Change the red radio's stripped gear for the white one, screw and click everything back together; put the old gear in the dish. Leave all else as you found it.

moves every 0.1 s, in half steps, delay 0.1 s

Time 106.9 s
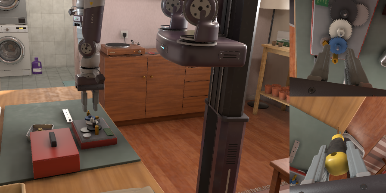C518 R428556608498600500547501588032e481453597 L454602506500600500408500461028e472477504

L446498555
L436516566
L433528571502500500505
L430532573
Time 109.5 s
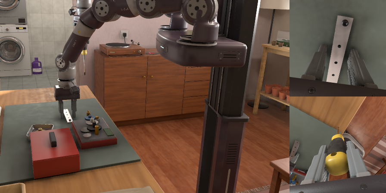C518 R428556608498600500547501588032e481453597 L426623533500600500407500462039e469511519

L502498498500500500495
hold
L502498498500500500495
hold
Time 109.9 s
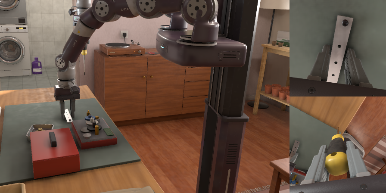C518 R428556608498600500547501588032e481453597 L426623533500600500407500462024e469511519

L502498498500500500495
hold
L502498498500500500495
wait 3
L504488499
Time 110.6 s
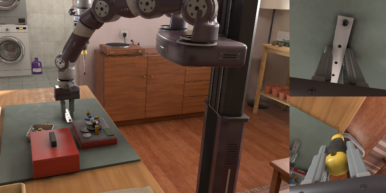C518 R428556608498600500547501588032e481453597 L426623533500600500407500462021e469511519

L504476499
L502462498
L503450496
L505432497
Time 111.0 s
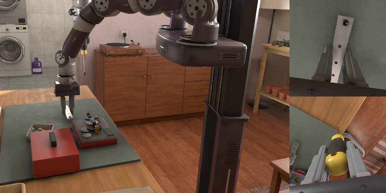C518 R428556608498600500547501588032e481453597 L426617533500600500407500462021e469504519

L510422490
L528438466
L549460442
L565482422
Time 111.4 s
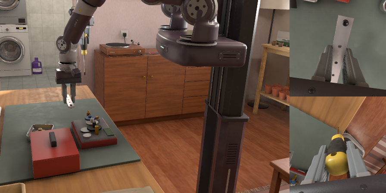C518 R428556608498600500547501588032e481453597 L432604527500600500407500462021e470488516

L573494411
L575498410
L575498410
L572500415
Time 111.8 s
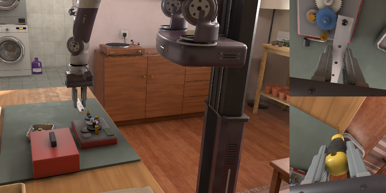C518 R428556608498600500547501588032e481453597 L445603512500600501408500462021e471481508

L564500424
L549500440
L536500458
L520498477
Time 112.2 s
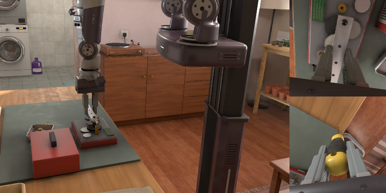C518 R428556608498600500547501588032e481453597 L456603498500600500408500462021e472477497

hold
L502498498
hold
hold
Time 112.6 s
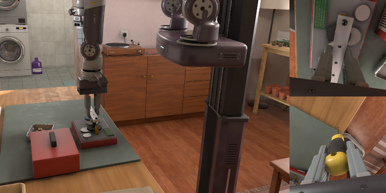C518 R428556608498600500547501588032e481453597 L458603496501600500407501462021e473476495

L504502499502498502500
L505508497504498503500
L505510497
L503508496
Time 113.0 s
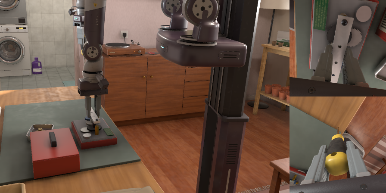C518 R428556608498600500547501588032e481453597 L458605496500600501408500461021e473477495

L502508498
L502508500
L502508500
L502510498
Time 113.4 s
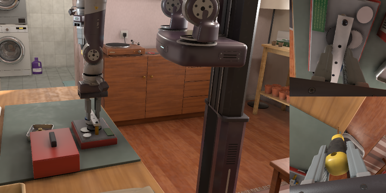C518 R428556608498600500547501588032e481453597 L458607495500600502408500461021e473479494

L502508498
hold
L502498498
hold
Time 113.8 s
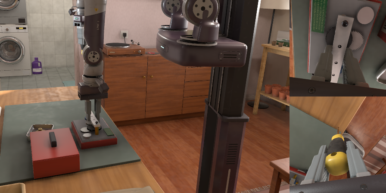C518 R428556608498600500547501588032e481453597 L459608495500600501408500461021e472481494

hold
hold
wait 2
R508498477500494500500 L502498500500500500514
R515498452500488500500
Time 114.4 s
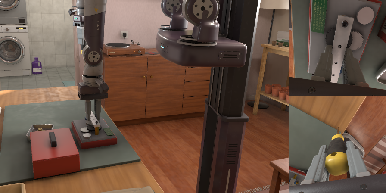C518 R428556608498600500547501588032e481453597 L459608495500600501408500461021e472480494

R524498423500480500500 L502486498
R530496402500474500500 L505474497
R537498385500470500500 L508462491502498500500
R538498377498468500500 L513458484504498503504
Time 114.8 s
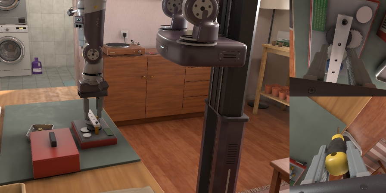C518 R433556590498600501532500595032e485449587 L459604495500600501408500461035e474476494

R535498384498468500500 L522466467509496506500
R530498400498472500500 L535482451515492507500
R529498406498474500500e504498476 L543492441519490509503e583508431
R531498392498472500500 L556496427522486512500
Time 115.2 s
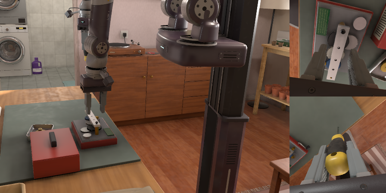C518 R439556570498600500513500599032e487448578 L462598489496600507409499458039e484473487

R534500376498468498500 L562494412524484514504
R537498370498466498500 L568494404526484515500
R537498370498464500500 L567494406524486512500
R535500370498464500500 L561494417522486512500
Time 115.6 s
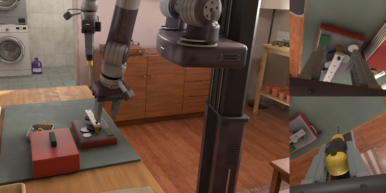C518 R446557545499600500490500600032e490449566 L474597471483596524415498448046e505476470

R533500370498464500500 L553494430519488509503
R535500370498466500500 L542496448515492507500
R537498370496466499500 L529496464509494504500
R536500374496464499500 L517498487
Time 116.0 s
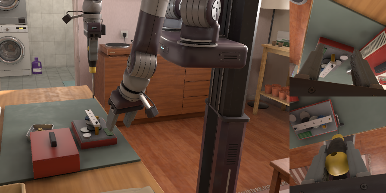C518 R455557513499600501463499593032e494454548 L485595455471588537420499439049e518479455

R534498376498464500500 L508500499
R530500389498470500500
R527502407496476499500
R516512442496484499500
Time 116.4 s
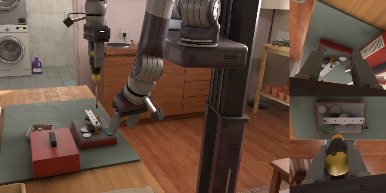C518 R461557491499600500443499582032e496461538 L486596454471588537421500439049e518480455

R509520471498492500500
R504514491
hold
R502498502
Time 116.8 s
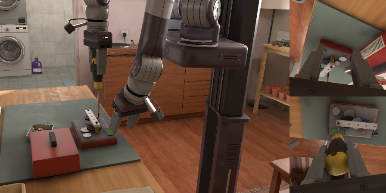C518 R464560482500600499437500578032e497466532 L486596454471588537421500439049e518480455

hold
hold
hold
R501498504 L501498504
R501496506
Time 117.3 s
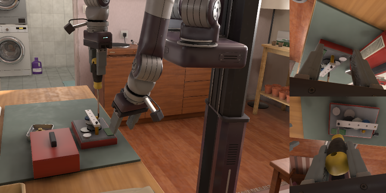C518 R464560482500600499437501578032e497466532 L486596454471588537421500439049e518480455

L501498504
hold
hold
R502500502500498500500
R500504500500492502500
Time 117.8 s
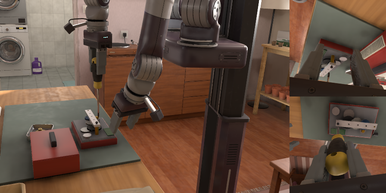C518 R464560483500600499437501578032e496466533 L486596454471588537421500439049e518480455

R496510499500488502500
R496512499500484500500
R496512499500484500500
R498512500
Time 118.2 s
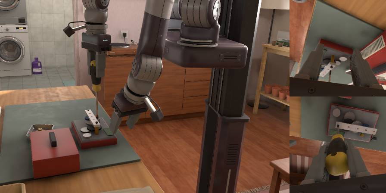C518 R462563482499600500429500571032e496468531 L486596454471588537421500439049e518480455

R500508502
R502506502
R502508502500504500500
R502506502500524502500
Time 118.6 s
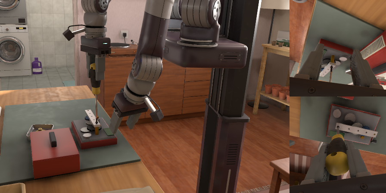C518 R462565482500600500429500570032e495469531 L486596454471588537421500439049e518480455

R502504502500550502500
R502504502500582502500 L500498502
R500504502500606502500
R501504504500616502500
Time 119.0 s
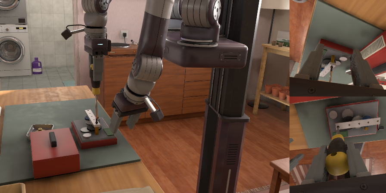C518 R462565482499600500466500594032e495470531 L486596454471588537421500439049e518480455

R501504504500618502500
R502504502500618502500
R502504502500620502500
R502504502500620502500
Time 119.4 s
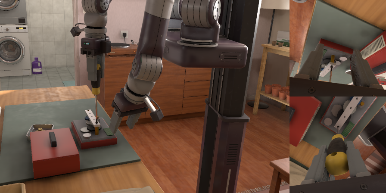C518 R462565482499600501559500581032e495470530 L486596454471588537421500439049e518480455

R502504502498618500500
R502504502498618500500
R502504502500618500500
R502504502500618502500
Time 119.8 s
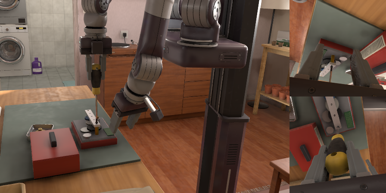C518 R462565482499600501598501518032e495470530 L486596454471588537421500439049e518480455

R502504502500618502500
R502504502498620502500
R502504502498620502500
R502504502498618502500
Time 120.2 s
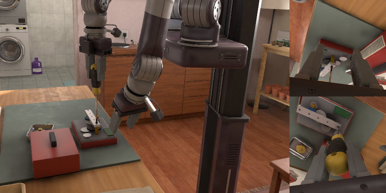C518 R462565482500600501578501437032e495470530 L486596454471588537421500439049e518480455

R500504502498618500500
R500504502498618500500
R502504500500618502500
R502504500500620502500
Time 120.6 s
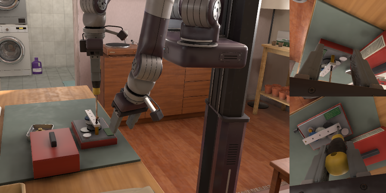C518 R462565482501600501492501400032e495470530 L486596454471588537421500439049e518480455

R502504502498620502500
R502504502498620502500
R502504502500618502500
R500504502500618502500
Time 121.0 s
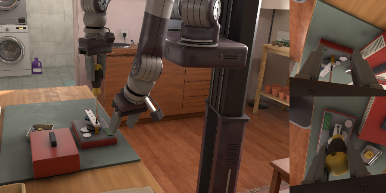C518 R462565482501600500426500433032e495470531 L486596454471588537421500439049e518480455

R500504502500618502500
R502504502500618502500
R502504502500610502500
R502504502500570502500
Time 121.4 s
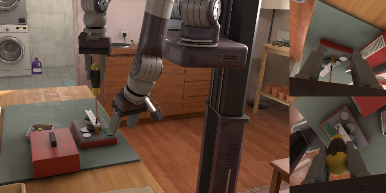C518 R462565482500600499401500512032e495470531 L486596454471588537421500439049e518480455

R502504502500528502500
hold
hold
R500496502
R500488502498492500500
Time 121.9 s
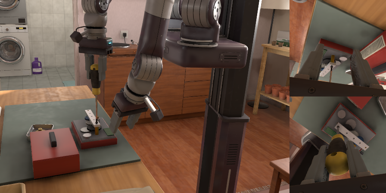C518 R462565482500600500405500533032e495470531 L486596454471588537421500439049e518480455

R500488502498452500500
R502492502498408500500
R503496505500384500500
R504496503500380500500
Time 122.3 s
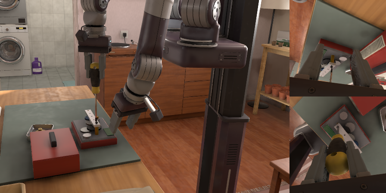C518 R462564482500600499400500499032e495469531 L486596454471588537421500439049e518479455

R504498503500380500500
R502498502500380500500
R502498502500380498500
R502498502500382498500
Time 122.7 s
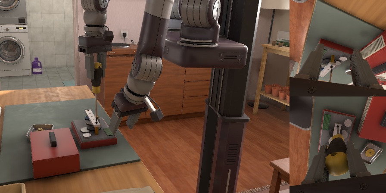C518 R462564482500600500438500422032e495469531 L486596454471588537421500439049e518479455

R502498502498380500500
R501498504498378500500
R501498504500380500500
R502498502500380500500
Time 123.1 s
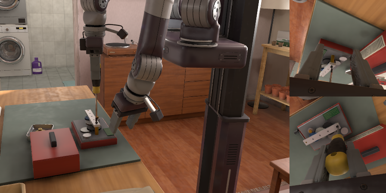C518 R462564482500600500521500402032e495469531 L486596454471588537421500439049e518479455

R504498503500380500500
R504498503500378500500
R502498502500378500500
R502496502500378500500
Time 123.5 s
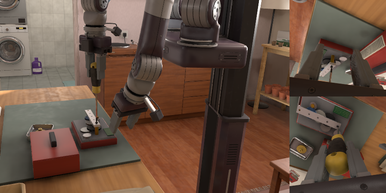C518 R462564482500600501589500454032e495469531 L486596454471588537421500439049e518479455

R502496502500380500500
R502498502500380500500
R502498502500380500500
R502498502500380500500
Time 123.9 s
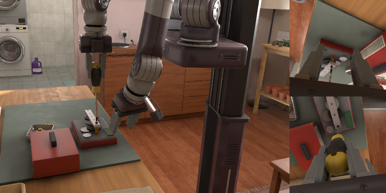C518 R462564482499600501591500541032e495469531 L486596454471588537421500439049e518479455

R502498502498378500500
R502500502498390500500
R502504502500448500500
R502510502500512500500
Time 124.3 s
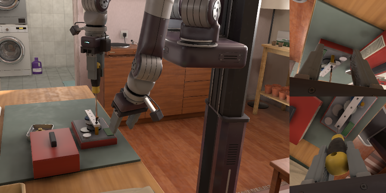C518 R462564482499600500529501596032e495469531 L486596454471588537421500439049e518480455

R502508502500546500500
R502502502500564502500
R502502502500586502500
R502502502500610502500
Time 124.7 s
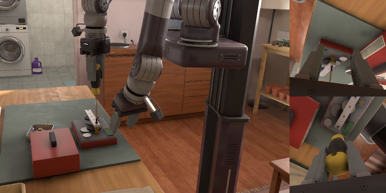C518 R462565482499600501551500586032e495470531 L486596454471588537421500439049e518480455

R502502502498622500500
R501502504498624500500
R502502502498622502500
R502502502500622502500
